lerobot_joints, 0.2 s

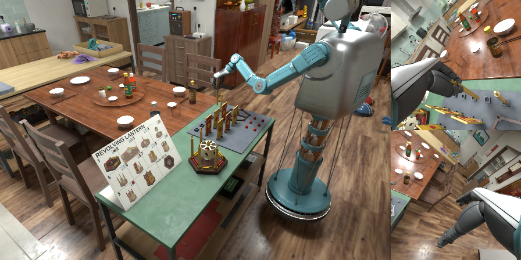R joints 121 21 -60 83 77 -115 57, 460 -109 691, 0 0 -100, 100 0 0, 96, tips 15 -12 123, 21 106 124, 4 106 125. L joints 43 13 -16 77 -14 -94 60, 591 337 231, 3 3 -100, -57 -82 -4, 4, tips 16 -40 125, 21 -62 127, 4 -56 125. Torso joints 404. Base. Camera -550 1433 927, 65 -51 -55, -62 -79 0
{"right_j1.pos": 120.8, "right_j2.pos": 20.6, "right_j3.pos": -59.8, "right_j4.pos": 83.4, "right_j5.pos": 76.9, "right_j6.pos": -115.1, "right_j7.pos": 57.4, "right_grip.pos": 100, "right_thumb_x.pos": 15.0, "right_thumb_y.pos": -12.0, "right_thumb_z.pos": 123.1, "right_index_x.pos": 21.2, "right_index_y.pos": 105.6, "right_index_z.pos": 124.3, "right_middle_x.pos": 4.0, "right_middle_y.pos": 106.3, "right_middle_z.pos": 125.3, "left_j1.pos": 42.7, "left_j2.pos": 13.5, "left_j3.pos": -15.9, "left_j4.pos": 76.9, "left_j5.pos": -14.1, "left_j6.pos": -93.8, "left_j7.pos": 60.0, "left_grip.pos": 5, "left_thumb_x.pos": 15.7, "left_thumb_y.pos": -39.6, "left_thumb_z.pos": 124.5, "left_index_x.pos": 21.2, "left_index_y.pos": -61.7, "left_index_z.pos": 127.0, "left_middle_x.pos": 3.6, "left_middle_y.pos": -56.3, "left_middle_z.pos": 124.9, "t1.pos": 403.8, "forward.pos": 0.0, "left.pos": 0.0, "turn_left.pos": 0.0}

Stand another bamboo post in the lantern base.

{"right_j1.pos": 120.8, "right_j2.pos": 20.6, "right_j3.pos": -59.8, "right_j4.pos": 83.4, "right_j5.pos": 76.9, "right_j6.pos": -115.1, "right_j7.pos": 57.5, "right_grip.pos": 100, "right_thumb_x.pos": 15.0, "right_thumb_y.pos": -12.0, "right_thumb_z.pos": 123.1, "right_index_x.pos": 21.2, "right_index_y.pos": 105.6, "right_index_z.pos": 124.3, "right_middle_x.pos": 4.0, "right_middle_y.pos": 106.3, "right_middle_z.pos": 125.3, "left_j1.pos": 43.5, "left_j2.pos": 17.3, "left_j3.pos": -14.5, "left_j4.pos": 86.2, "left_j5.pos": -11.0, "left_j6.pos": -102.3, "left_j7.pos": 55.7, "left_grip.pos": 0, "left_thumb_x.pos": 15.0, "left_thumb_y.pos": -48.8, "left_thumb_z.pos": 121.5, "left_index_x.pos": 20.7, "left_index_y.pos": -56.5, "left_index_z.pos": 125.7, "left_middle_x.pos": 4.4, "left_middle_y.pos": -51.9, "left_middle_z.pos": 123.1, "t1.pos": 404.1, "forward.pos": -0.2, "left.pos": 0.2, "turn_left.pos": 0.0}
